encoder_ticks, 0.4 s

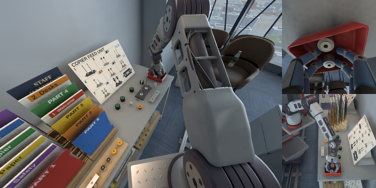R joints 2 55 79 -24 37 -17, 1012 -89 25, 18 -26 -95, 83 55 1, 38, tips 18 -27 147, 18 27 146, -18 22 145, -18 -22 145. Torso joints 363. Head -9 47. Camera 307 177 574, 67 -11 -73, -16 -99 0
2072,2671,2948,1771,2472,1851,38,18,-27,147,18,27,146,-18,22,145,-18,-22,145,363,1943,2586

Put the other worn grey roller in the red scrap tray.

2072,2671,2949,1771,2472,1852,48,18,-33,147,18,31,146,-18,29,146,-18,-29,145,363,1941,2585
